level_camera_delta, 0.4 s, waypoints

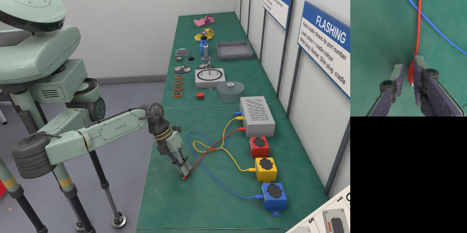R -35 698 670, 37 91 -20, 80 -42 -43, 14. Base. Camera 1525, -5 57 82, 100 9 0

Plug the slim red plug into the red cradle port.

R501505499500500500500
